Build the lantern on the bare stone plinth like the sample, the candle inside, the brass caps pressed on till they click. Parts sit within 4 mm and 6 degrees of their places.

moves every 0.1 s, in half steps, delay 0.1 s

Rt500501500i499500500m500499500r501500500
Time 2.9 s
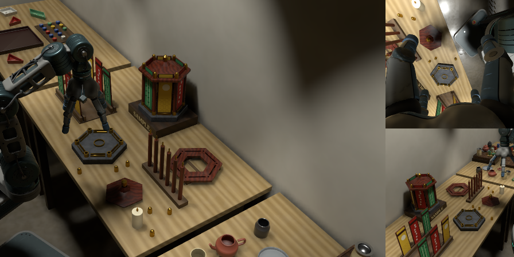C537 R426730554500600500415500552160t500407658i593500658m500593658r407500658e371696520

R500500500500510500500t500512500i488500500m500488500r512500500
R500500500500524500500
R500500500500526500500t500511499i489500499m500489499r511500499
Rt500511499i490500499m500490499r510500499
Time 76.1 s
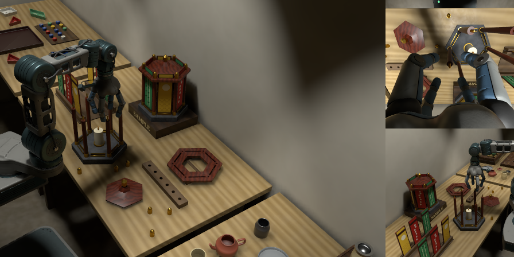C537 R435756601500600500515500599107t500436664i574500664m500561664r424500663e392684544

Rt500471493i548500476r458500481
hold
Ri513500490r490500491
Rt500499500
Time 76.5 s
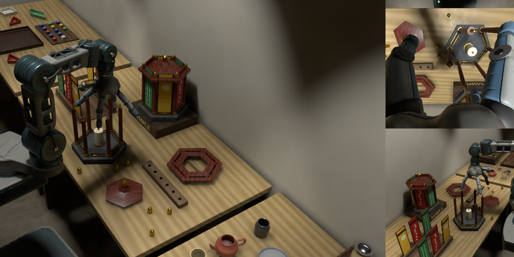C537 R435756601500600500515500599160t500407657i621500641m500593657r382500643e392684544

R506496499t500513500m500488500r494500495
R516490498
R528494496500504500500t500511500m500488500
R537504493500510500500t500511500m500489500
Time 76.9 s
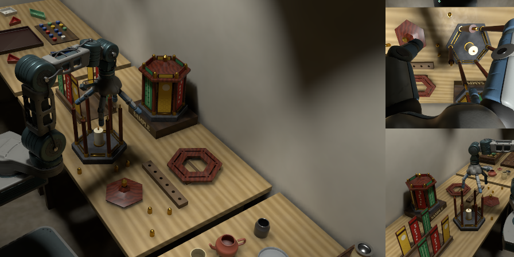C537 R438754601500600500515500599143t500420657i624500638m500582658r376500638e393684545

R553518492500518500500t500512500m500489500
R571530489500524500500t500511500m500489500
R586540488500528500500t500511500m500489500
R595546484500530498500t500512500m500489500
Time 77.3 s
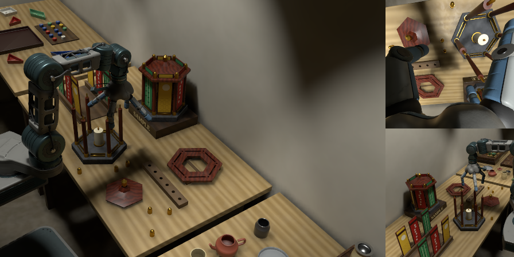C537 R452760599499600500531500595117t500433658i624500638m500569658r376500638e400685550

R599548485500530498500t500511500m500489500e562522527
R599548485500530498500t500512500m500489500
R599550483500530498500t500512500m500489500
R599550485501532498500t500505500m500488500
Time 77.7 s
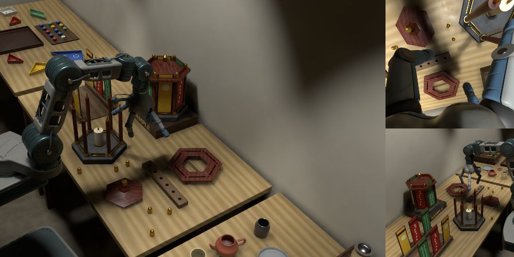C537 R473770595499600500551501586089t500448658i624500638m500556658r376500638e415691556

R596552488501536498500t500505500m500495500
R589552487500538498500m500495500
R578548490499538496500t500504499m500496499
R566544491499536496500t500510497i498500502m500484496r502500502
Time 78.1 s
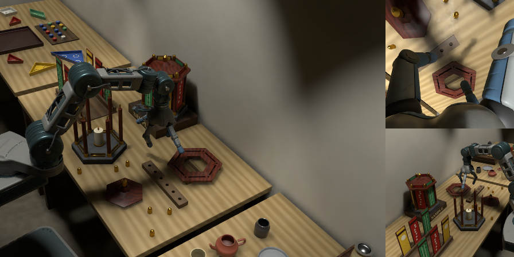C537 R492781592499600500572501569077t500453658i624500638m500549658r376500638e429699561

R564548491500526498500t500504499i499500500m500494499r501500500
R568560490501512498500t500498501i500500499m500501501
R566572491r499500499
R558580493500500498500t500496501
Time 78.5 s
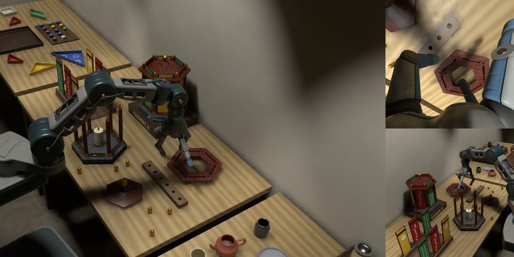C537 R506794589499600500580500560070t500455657i624500639m500545657r376500639e441709564

R542574494m500502500
R522558499
R506532501
R500512502
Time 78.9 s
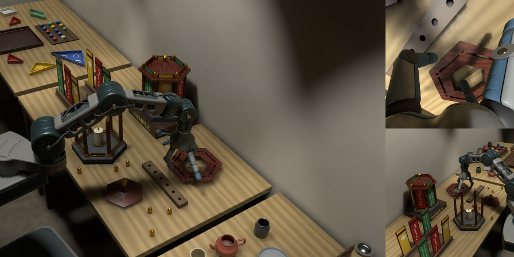C537 R512806588500600500580501560074t500454658i624500638m500546657r376500638e447718566

hold
hold
hold
R498518500
R500534500t500505500m500495500e507520496
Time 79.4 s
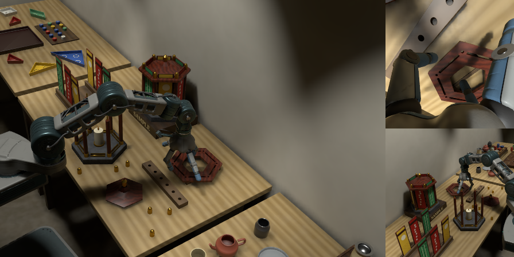C537 R512806588500600500580500560074t500454658i624500638m500546657r376500638e447718567

R500542500
R500538500t500505500m500495500
R500524502t500505500m500495500
Rt500505500m500495500
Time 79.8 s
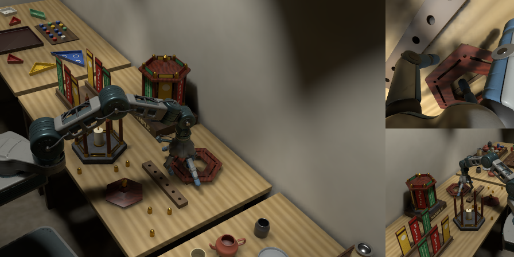C537 R511815589500600500580500560064t500459657i624500638m500542657r376500638e449722567

Rt500505500m500495500
Rt500505500m500495500
R500500500t500505500m500495500
Rt500501500m500495500
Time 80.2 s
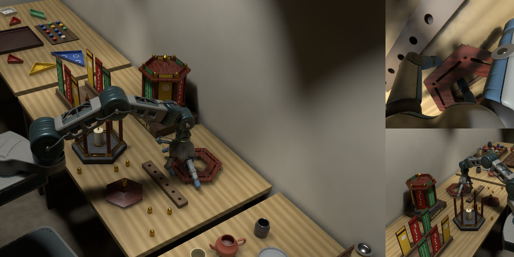C537 R512815588500600500580500560052t500465658i624500638m500536658r376500638e449722567

Rt500505498m500493498r501500501
Rt500514494i497500503m500479491r504500504
Rt500523489i494500505m500467483r507500506
R500492500t500525489i493500506m500464481
R500476500i493500506m500464481r507500505
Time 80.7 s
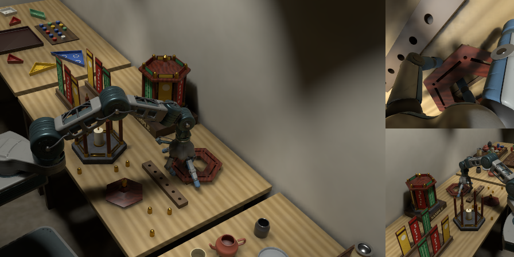C537 R512815588500600500580500560048t500467656i620500642m500534657r380500642e449722566

R496452501i493500505r507500505
R492424502i493500505r507500505
R482402504i493500505r507500505
R470394505t500523490i493500505r507500505
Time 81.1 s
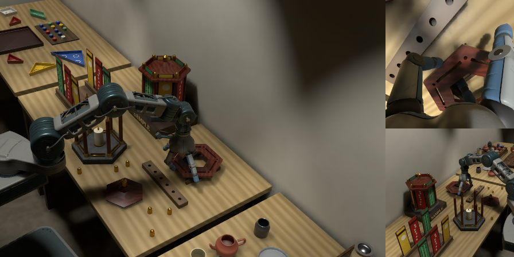C537 R511803589500600500580500560047t500468656i612500648m500534657r388500648e445714566

R459398508i493500505r507500504
R447404510i496500502r507500504
R437410513i499500500
R427416513i501500499r505500503
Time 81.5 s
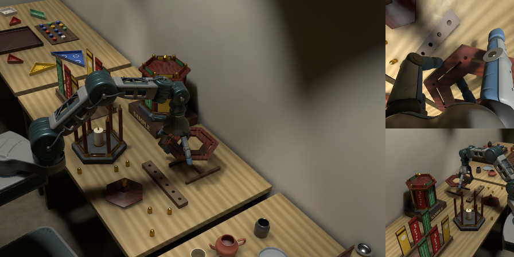C537 R501782591500600500580500560047t500468656i605500653m500534657r396500653e434702564

R419426515i497500501r504500502e433454477
R411434517i495500503
R408442517
R404448518i495500502m500463480r502500500
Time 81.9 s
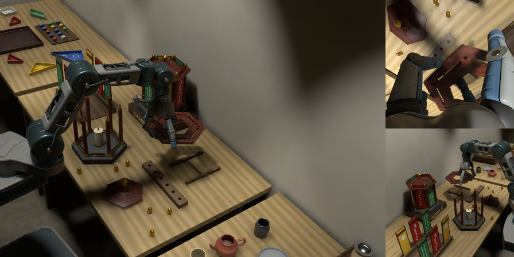C537 R484767594501600500580500560047t500468656i602500654m500534657r401500655e419692559

R402454519i498500501
R397458518
R395462518i498500501
R394466521
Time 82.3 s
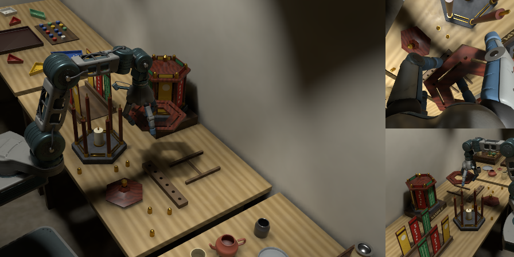C537 R463758598501600499580500560047t500468656i600500655m500534657r403500655e404686554

R394472521
R394476521
R394478521
R392480521
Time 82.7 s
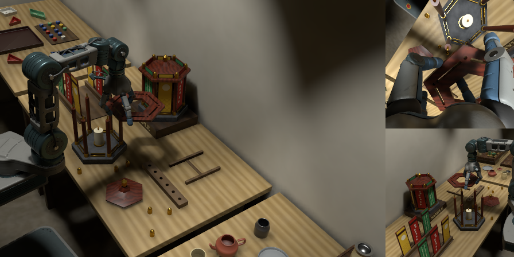C537 R441752602501600500580500560047t500468656i598500656m500534657r403500655e392684547

R392484521
R392488521
R396502520
R406522520
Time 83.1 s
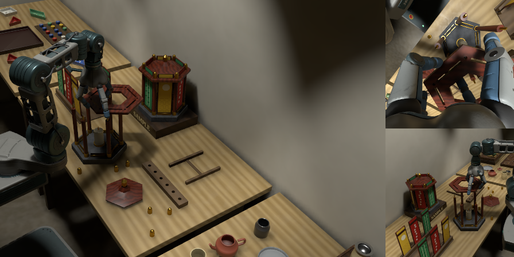C537 R418749607501600500580500560047t500468656i598500656m500534657r403500655e389685540

R429534514
R463536509
R486528503
hold
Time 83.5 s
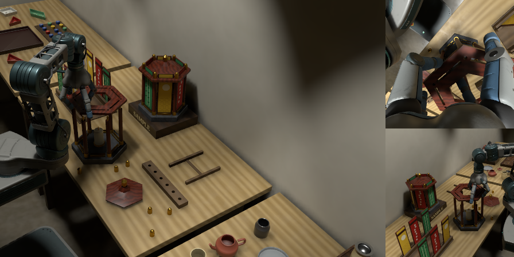C537 R406756609500600499580500560047t500468656i598500656m500534657r403500655e390686540

hold
hold
R498508500501500498500
R496518499503500495500
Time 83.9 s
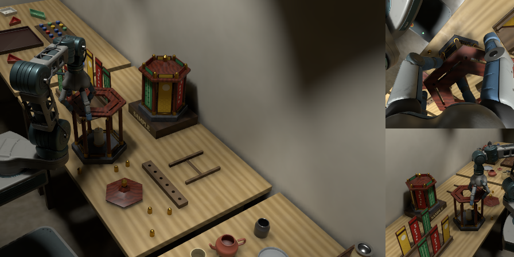C537 R406757609500600500580500560047t500468656i598500656m500534657r403500655e390686539

R498524499503500495500
R500524498
R500524500
R500522502
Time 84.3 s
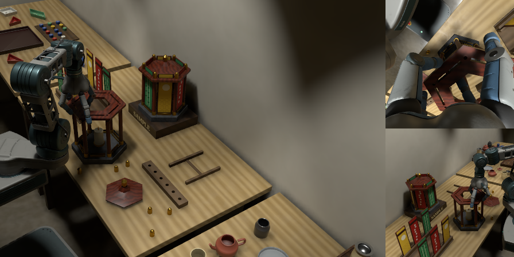C537 R405762609502600501580498560047t500468656i598500656m500534657r403500655e390686539

R500512500
hold
hold
hold
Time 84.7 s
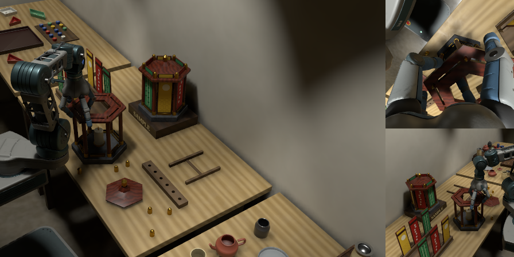C537 R405765609502600501580498560048t500467656i598500656m500534657r403500655e390686539

R500500500t500517493m500471486
Rt500506498m500490496
Rt500499500m500501500
Rt500497500m500503500
Rt500495500m500504500
Rt500492501i513500493m500507500r488500494
Ri519500488r480500489
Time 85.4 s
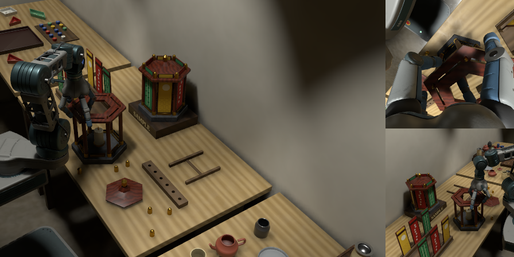C537 R405765609502600501580498560056t500463656i598500656m500538657r402500655e390686539

Ri519500487m500503500r483500490
Ri513500490m500501500r486500490
Ri510500492r490500492
Ri506500496
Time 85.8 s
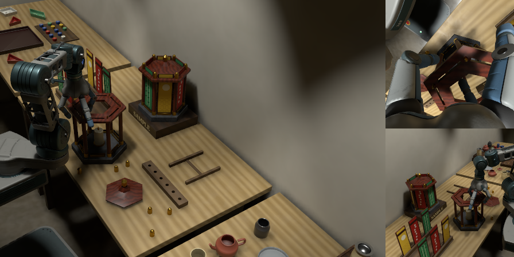C537 R405765609502600501580498560066t500458657i618500643m500543657r382500644e390686539

Ri504500497r495500496
Ri502500498
hold
R500492500
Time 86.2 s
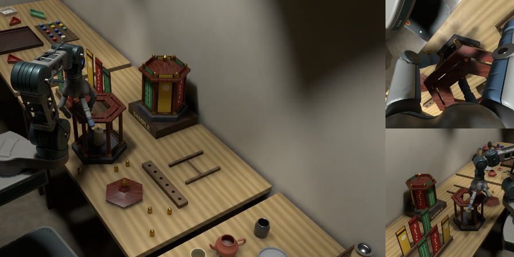C537 R405765609502600501580498560066t500458657i624500638m500543657r376500639e390686539

R500478500
R500470500
R500468500
R500474500
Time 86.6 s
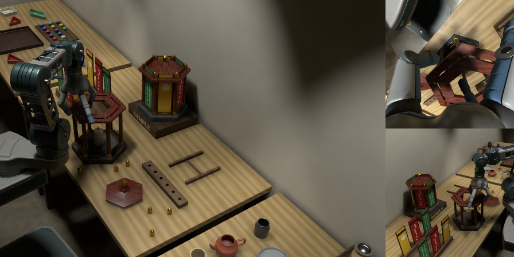C537 R405759609502600501580498560066t500458657i624500638m500543657r376500638e390686538

hold
hold
hold
R500500500t500497501i499500501m500503501r501500501
Rt500485504i492500507m500515504r508500507
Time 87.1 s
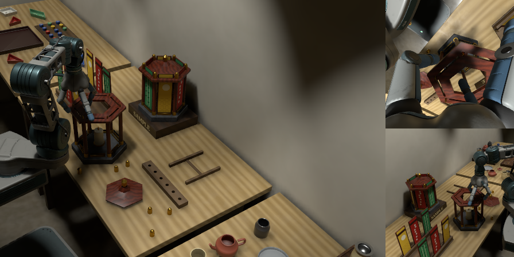C537 R405758609502600501580498560067t500457658i624500638m500543658r376500638e390686538

Rt500471504i481500514m500533504r519500514
Rt500461500i474500517m500542500r526500516
Rt500465496i477500513m500537496r523500513
Rt500477496
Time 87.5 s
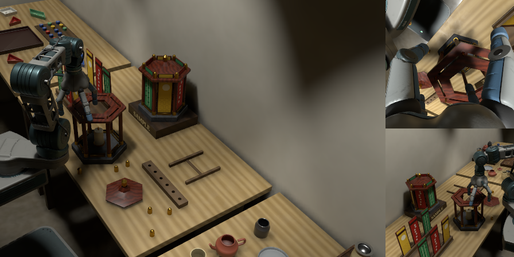C537 R405758609502600501580498560147t500417660i601500654m500583660r400500654e390686538

Ri493500503m500511497
hold
hold
R504486499t500512500i487500501m500488500r513500500
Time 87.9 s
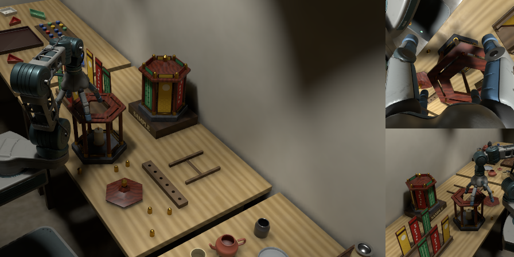C537 R405758609502600501580498560160t500406658i594500657m500593657r406500657e390686538

R509472496499500502500
R527468483t500510499i488500500m500489500r511500500
R543470472499498502500t500510499i490500499m500490499r510500499e489494490
R541480472499488502500t500511500i490500500m500489500r511500500e492494492
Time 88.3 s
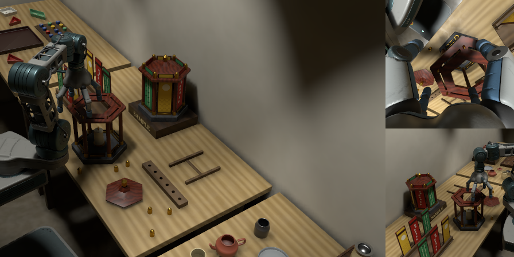C537 R410752606501600500580499560140t500421658i579500658m500579658r420500658e389686537

R532492478500476502500t500512500i489500500m500489500r511500500e495496495
R531500483500468500500t500512500i489500500m500489500r512500500
R534502480500464500500t500511500i489500500m500489500r511500500
R541504474500464500500t500512500i489500500m500489500r511500500
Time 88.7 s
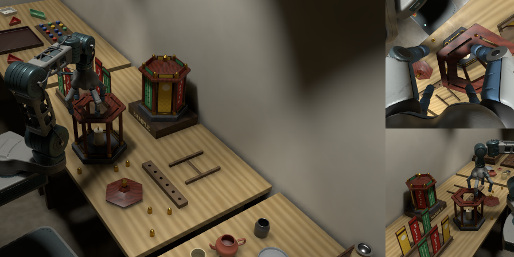C537 R417751601500600500565500576111t500436658i567500658m500566658r434500658e387685536

R547506471500464500500t500512500i489500500m500489500r511500500
R552508467500462498500t500512500i489500500m500488500r512500500
R557510464500462498500t500512500i489500500m500488500r512500500
R560512466500464498500t500512500i488500500m500488500r512500500
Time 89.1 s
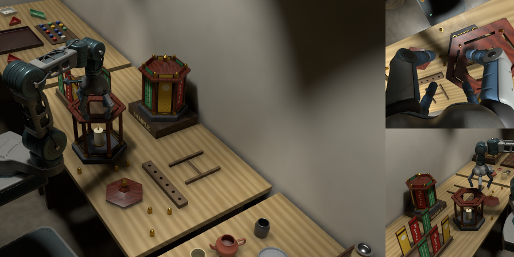C537 R428752594500600500542500591083t500451658i554500658m500553658r447500658e386685536

R558512466500464500500t500512500i488500500m500488500r512500500
R556512468500462500500t500513500i487500500m500487500r513500500
R553510471500464498500t500513500i487500500m500487500r513500500
R548510477500470498500t500511500i487500500m500487500r513500500
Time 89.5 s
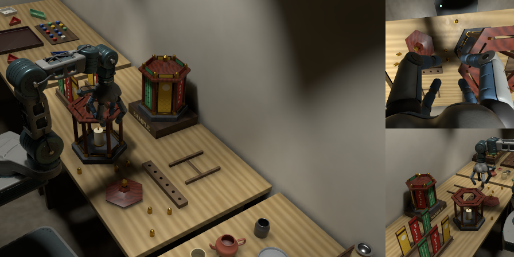C537 R440755587499600500516500599052t500467658i539500658m500538658r462500658e389684538

R543508484500474498500t500506500i487500500m500488500r512500500
R546510493500476498500t500503500i493500500m500494500r506500500
R548514505500474498500t500502499i497500499m500498499r502500499
R547530516500470500500t500501500i498500500m500498500r502500500
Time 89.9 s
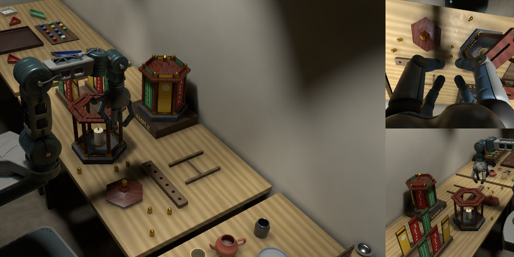C537 R450757585500600500497500600036t500473658i528500658m500528658r472500658e394684541

R542548523500468500500i498500500m500498500r502500500
R533568527500470498500i498500500
R522586526501474498500
R511598522501484498500
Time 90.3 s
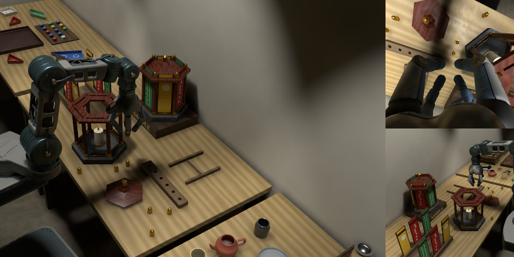C537 R458771590499600500475500597034t500474658i527500658m500527658r473500658e403686548

R503602520
R494604520
R490604517
R489602513e534526531
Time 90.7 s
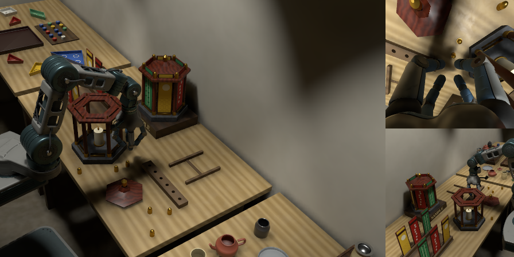C537 R458793594500600500472500596034t500474658i527500658m500526658r474500658e410690556

R486592511
R488568509
R491544506
R497520503500500500500
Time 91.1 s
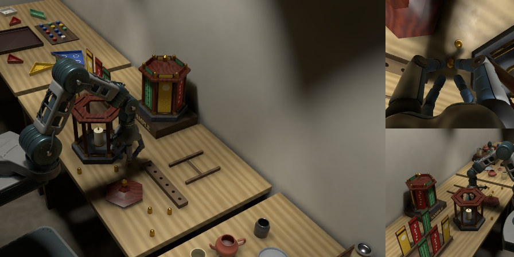C537 R455808596500600500473500596034t500474658i527500658m500526658r474500658e416694561

R498506500
hold
hold
R500514500
R500530500t500506500i494500500m500494500r506500500
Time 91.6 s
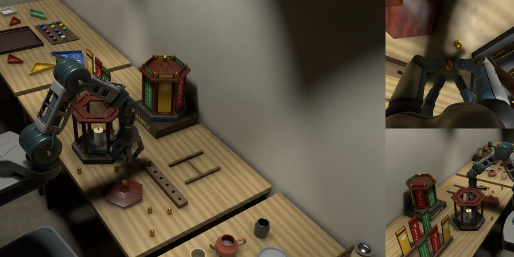C537 R455809596500600500473500596034t500474658i527500658m500526658r474500658e416695562

R500536500
R500534500t500506500i494500500m500494500r506500500
R500520500t500506500i494500500m500494500r506500500
Rt500506500i494500500m500494500r506500500
